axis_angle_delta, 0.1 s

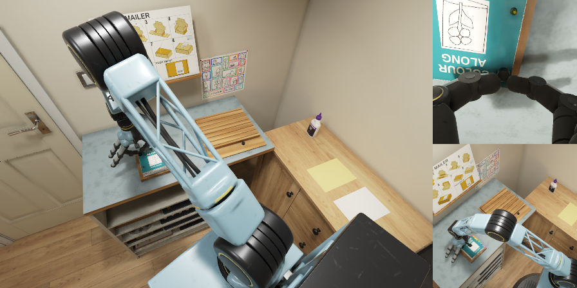R 752 37 85, 0 0 -100, 18 98 0, 6, tips 0 -17 159, 30 125 157, 0 12 160, -30 124 157. Camera 1 154 906, 51 -41 -76, -63 -78 0

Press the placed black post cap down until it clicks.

gripper: 0.1; thumb: 0.0 0.4 0.0; index: 0.0 0.0 0.0; middle: 0.0 -0.5 0.0; ring: 0.0 0.0 0.1
